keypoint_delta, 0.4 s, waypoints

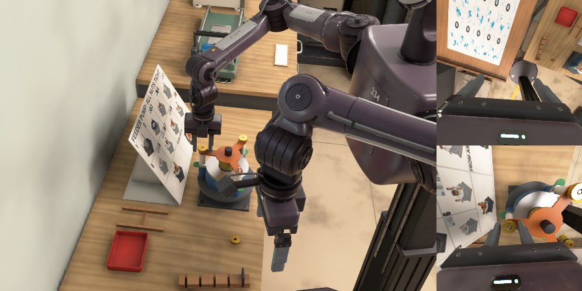R -10 1062 1194, 0 100 -1, 100 0 -3, 38. L 117 704 561, 0 100 0, -14 0 99, 110. Base. Camera 1245, 2 66 75, 100 -4 0

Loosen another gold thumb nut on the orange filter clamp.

R500500499522501545478500457 L500500500500500500500500500 B500500500
